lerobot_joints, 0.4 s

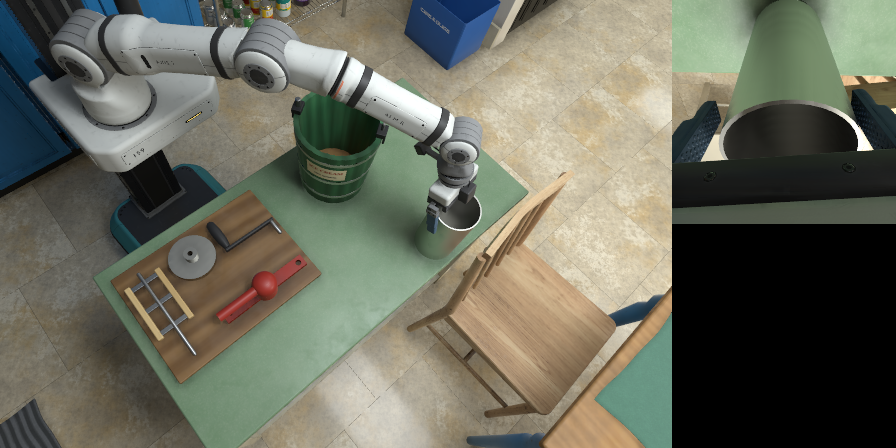R joints -29 68 39 -5 61 27, 766 368 181, 22 3 -97, -6 100 2, 110. Torso joints 605. Base. Camera 863 -170 1054, -25 34 -91, 70 71 7
{"j1.pos": -28.8, "j2.pos": 67.9, "j3.pos": 39.2, "j4.pos": -5.1, "j5.pos": 60.9, "j6.pos": 27.3, "grip.pos": 100, "t1.pos": 605.0, "forward.pos": 0.0, "left.pos": 0.0, "turn_left.pos": 0.0}

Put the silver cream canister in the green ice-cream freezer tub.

{"j1.pos": -29.6, "j2.pos": 71.1, "j3.pos": 33.7, "j4.pos": -6.9, "j5.pos": 61.5, "j6.pos": 27.3, "grip.pos": 100, "t1.pos": 605.0, "forward.pos": 0.1, "left.pos": 0.0, "turn_left.pos": 0.0}
